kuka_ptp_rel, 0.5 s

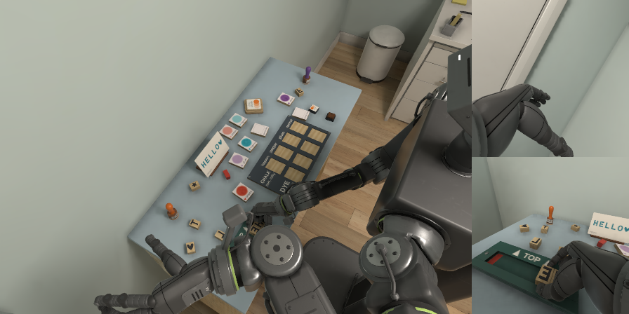R joints 7 4 -57 104 -9 -60 71, 373 149 879, -2 54 -84, 100 3 -1, 20, tips 14 17 104, 14 61 105, 5 37 53, -8 36 47, -18 35 43. L joints 44 119 -22 143 -144 81 -16, 406 456 1394, 96 16 -23, 11 -97 -20, 81, tips 13 10 103, 18 -89 104, 3 -89 105, -11 -90 102, -24 -88 86. Torso joints 820. Base. Camera 219 455 1828, 31 -44 -84, -84 -54 -3

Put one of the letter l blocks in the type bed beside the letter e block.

R: PTP_REL {A1 5.32, A2 5.70, A3 0.75, A4 8.48, A5 15.32, A6 -4.39, A7 -9.67}
R: GRIP(29.3)
R: SET_thumb({thumb_x -0.5, thumb_y -5.6, thumb_z 0.0})
R: SET_index({index_x -0.5, index_y 5.9, index_z 0.0})
R: SET_middle({middle_x 0.0, middle_y -1.3, middle_z 7.9})
R: SET_ring({ring_x 0.2, ring_y -0.9, ring_z 6.3})
R: SET_little({little_x 0.2, little_y -1.5, little_z 4.4})
L: PTP_REL {A1 -0.16, A2 -0.08, A3 0.22, A4 0.02, A5 0.03, A6 0.16, A7 -0.02}
